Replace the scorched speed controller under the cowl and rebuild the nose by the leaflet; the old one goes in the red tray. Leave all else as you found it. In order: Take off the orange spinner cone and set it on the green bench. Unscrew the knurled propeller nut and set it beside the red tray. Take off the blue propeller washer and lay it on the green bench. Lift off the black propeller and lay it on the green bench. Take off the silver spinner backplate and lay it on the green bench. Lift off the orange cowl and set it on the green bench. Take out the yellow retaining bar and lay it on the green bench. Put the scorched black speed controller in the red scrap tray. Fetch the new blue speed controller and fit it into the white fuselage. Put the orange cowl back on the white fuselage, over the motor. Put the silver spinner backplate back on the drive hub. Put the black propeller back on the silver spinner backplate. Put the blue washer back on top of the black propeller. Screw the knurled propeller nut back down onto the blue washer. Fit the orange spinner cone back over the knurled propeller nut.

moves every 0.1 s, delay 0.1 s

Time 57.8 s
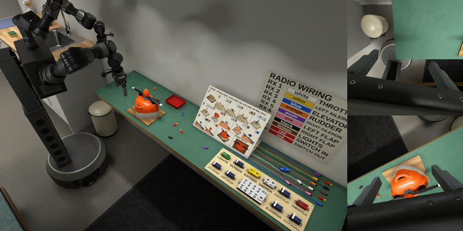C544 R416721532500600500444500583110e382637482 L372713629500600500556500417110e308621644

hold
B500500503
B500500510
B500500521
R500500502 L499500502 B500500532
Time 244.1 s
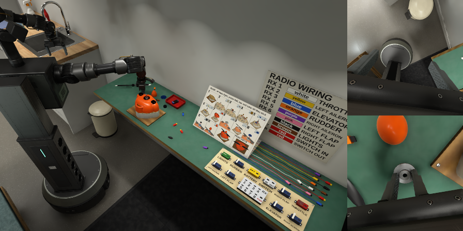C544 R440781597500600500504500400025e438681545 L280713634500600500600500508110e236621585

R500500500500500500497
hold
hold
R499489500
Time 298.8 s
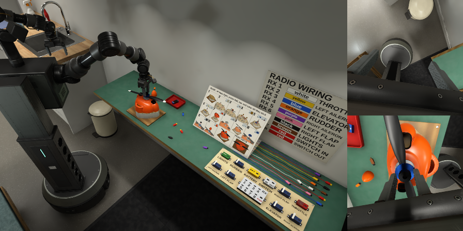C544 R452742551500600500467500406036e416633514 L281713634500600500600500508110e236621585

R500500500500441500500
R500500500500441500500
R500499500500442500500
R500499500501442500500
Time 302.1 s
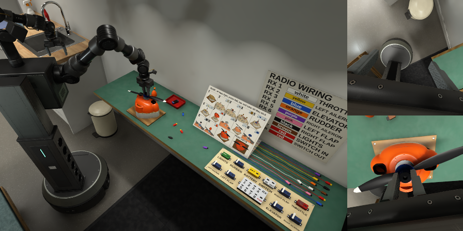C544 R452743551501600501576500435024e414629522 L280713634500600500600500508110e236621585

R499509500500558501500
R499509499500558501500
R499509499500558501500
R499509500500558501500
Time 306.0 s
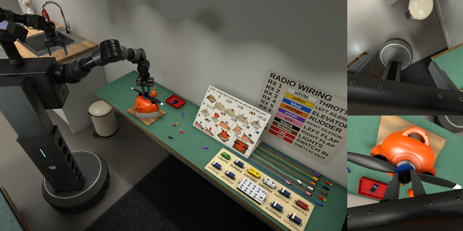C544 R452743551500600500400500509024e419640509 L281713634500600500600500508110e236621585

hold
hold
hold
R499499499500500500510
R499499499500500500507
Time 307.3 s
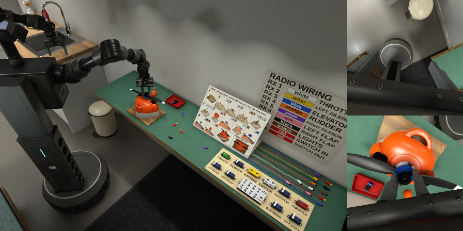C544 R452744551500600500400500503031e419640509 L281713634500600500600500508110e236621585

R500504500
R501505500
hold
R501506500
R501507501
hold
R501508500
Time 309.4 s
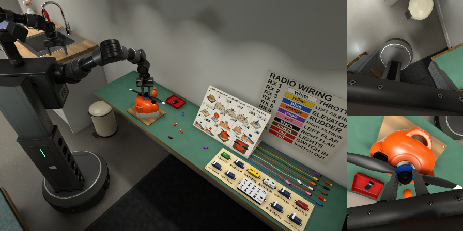C544 R452744551500600500400500502031e419640509 L281713634500600500600500508110e236621585

hold
hold
R500498501
R500495501
hold
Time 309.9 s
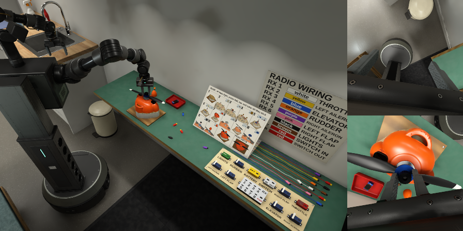C544 R452743551500600500400500502031e419639509 L281713634500600500600500508110e236621585

hold
hold
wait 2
R499500500500500500497
R499499500500500499496
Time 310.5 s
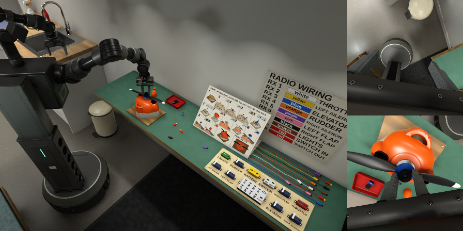C544 R452742551500600500400500502031e419639509 L281713634500600500600500508110e236621585

R500499499
R500500499500500500500
R500500500500500501497
hold
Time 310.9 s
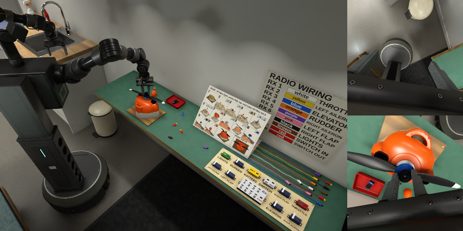C544 R452742551500600500400500502025e419639509 L281713634500600500600500508110e236621585

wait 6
R500500500500500500493
R500500500500501499500
R500500500500508499500
R500500500500515500500
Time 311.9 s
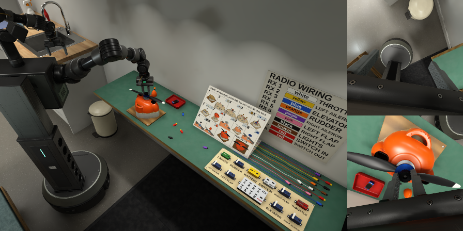C544 R452742551500600500400500504025e419639509 L280713634500600500600500508110e236621585

R500500500500522500500
R500500500500526500500
R500500500500527500500
R500500500500526500500
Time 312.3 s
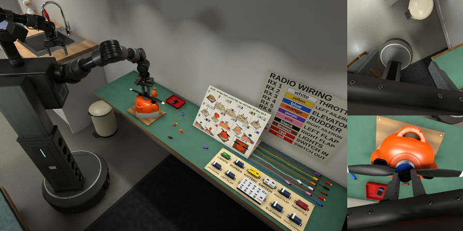C544 R452742551500600500408500539025e419641507 L280713634500600500600500508110e236621585

R500500500500524500500
R500500500500521500500
R500500499500513500500
hold
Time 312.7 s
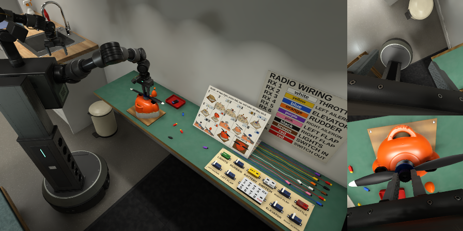C544 R452742551500600500421500562025e420642507 L281713634500600500600500508110e236621585

hold
R500500499500500500509
R500500499500500500513
hold
hold
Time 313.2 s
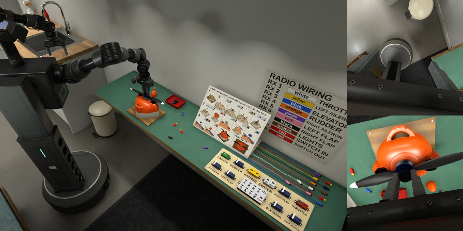C544 R452742551500600500423500563032e420643506 L280713634500600500600500508110e236621585

hold
hold
hold
R499499501500487499500
R499499501500474500500
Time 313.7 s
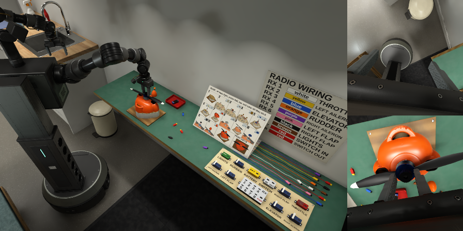C544 R452742551500600500422500562038e420642506 L281713634500600500600500508110e236621585

R499499501500468500500
R499500500500470500500
R499500500500481500500
hold
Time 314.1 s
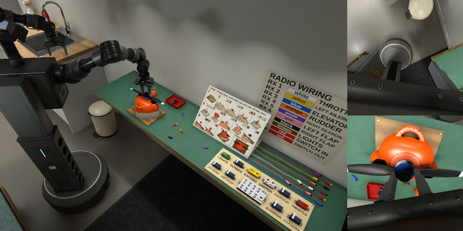C544 R452742551500600500403500524038e419640508 L281713634500600500600500508110e236621585

hold
hold
R501500500501500500497
R501500500501500500496
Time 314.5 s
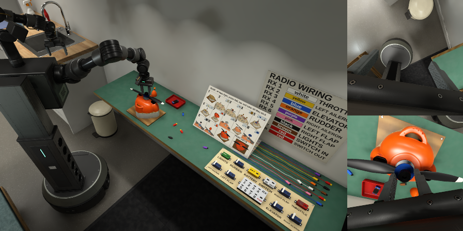C544 R452742551500600500402500521038e419640508 L281713634500600500600500508110e236621585

hold
R500499500
R500499500499500500497
hold
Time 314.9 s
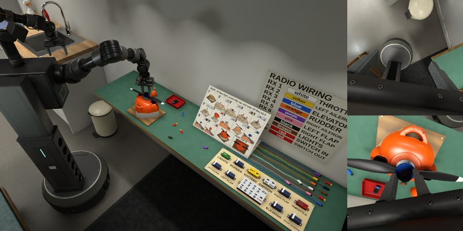C544 R452742551500600500402500521031e419640508 L281713634500600500600500508110e236621585

R500500500500500500497
hold
R500500500500500500497
hold
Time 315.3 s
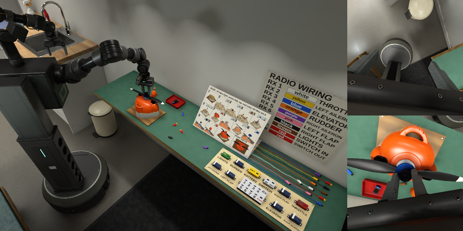C544 R452742551500600500402500521026e419640508 L281713634500600500600500508110e236621585

hold
R500500500500500500505
hold
hold
hold
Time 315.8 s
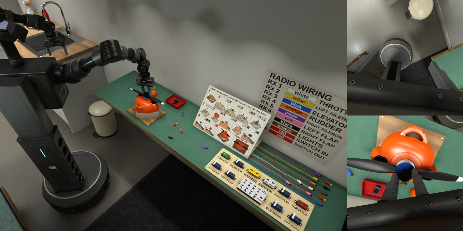C544 R453742551500600500402500521031e419640508 L281713634500600500600500508110e236621585

R499500500
R499502500
R499505500
R499505500
R499504500
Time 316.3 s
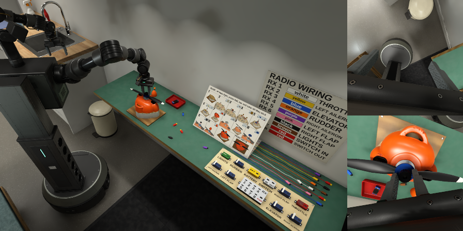C544 R452744551500600500402500521031e420641508 L281713634500600500600500508110e236621585

R500504499
R500503499
R500503500
R500504500
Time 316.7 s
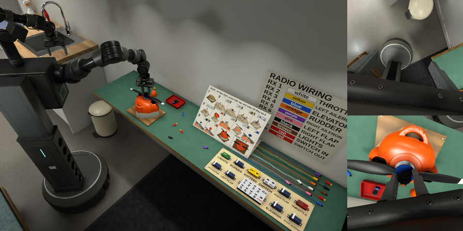C544 R452744551500600500402500521031e420642508 L280713634500600500600500508110e236621585

R500505500
hold
R501506500
R501507500
R501508500500500501500
hold
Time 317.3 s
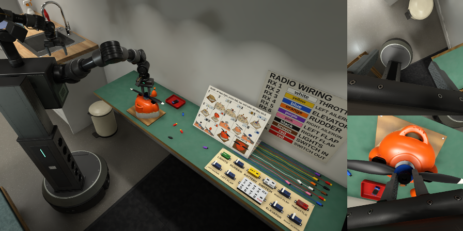C544 R452744551500600500402500521031e420642508 L280713634500600500600500508110e236621585

R501509500
R501510500
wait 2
R501508500
R501506500
R501504500
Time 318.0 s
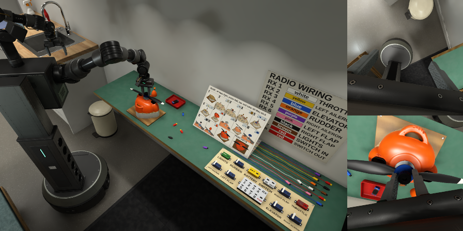C544 R452744551500600500402500522031e420642508 L280713634500600500600500508110e236621585

R500502500
R500499499e498496502
R500498499500500499500
hold
